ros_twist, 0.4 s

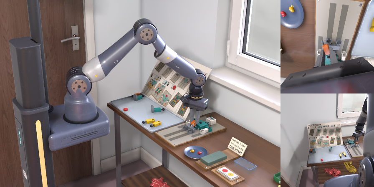R 559 -210 77, 0 1 -100, -40 92 1, 17. Base. Camera -629 -1614 1032, 48 77 -41, 85 -53 0

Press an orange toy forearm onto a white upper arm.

twist: {linear: {x: 0.006, y: -0.055, z: -0.024}, angular: {x: 0.00, y: -0.01, z: -0.84}}
gripper: {position: 0.000}
cmd_vel: {linear: {x: 0.000, y: 0.000}, angular: {z: 0.000}}
